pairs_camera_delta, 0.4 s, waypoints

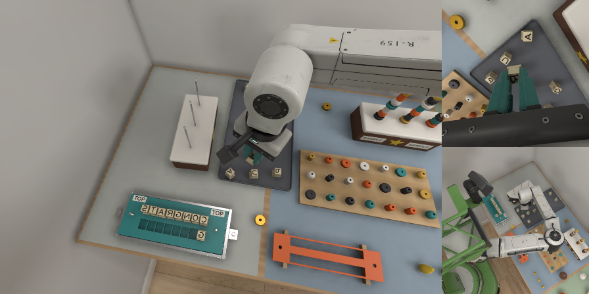R 75 17 477, 0 43 90, -79 -56 27, 15. Base. Head 11 64. Camera 1350, 0 -43 -90

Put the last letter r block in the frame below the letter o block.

position x=-33 y=+33 z=-16 rotation rx=-0.2 ry=-13.4 rz=-27.8 grip=-7 | base forward=+0 left=+0 turn_left=+0.0 | head pan=+0.2 tilt=-0.1
